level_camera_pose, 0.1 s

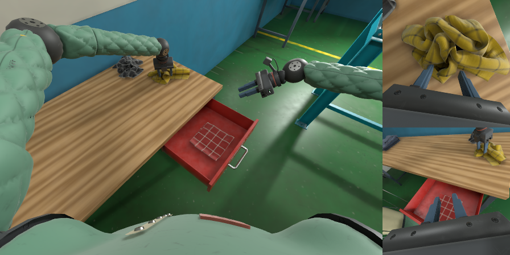R 223 498 541, -82 57 7, 8 0 100, 28. L -165 645 865, -3 97 25, 99 0 14, 60. Base. Head 0 54. Camera 1494, 0 82 57, 100 0 0
R556625385418557507508500600028 L459661466497597525599500514060 B500500500 E500500

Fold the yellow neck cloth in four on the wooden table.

L459663467497597525599500514060 E500499
